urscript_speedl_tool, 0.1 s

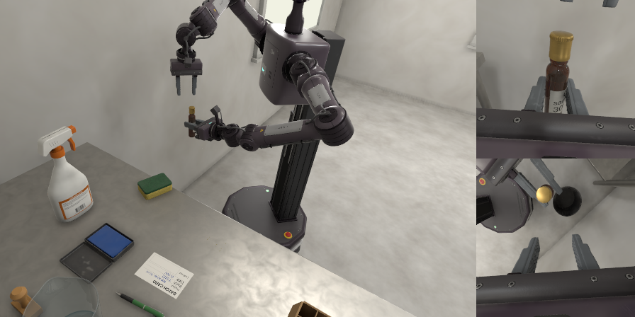R -150 496 1079, 0 100 0, -96 0 -30, 46. L -126 603 1027, -79 17 59, 60 -1 80, 26. Camera 699, 6 59 80, 100 -10 0

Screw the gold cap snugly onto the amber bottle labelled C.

speedl(in_tool([-0.005, -0.004, 0.000, 0.00, -0.01, -1.73]), a=5) # right
rq_move(148) # right
speedl(in_tool([0.031, 0.069, 0.166, -0.45, -0.02, 0.14]), a=5) # left
rq_move(254) # left
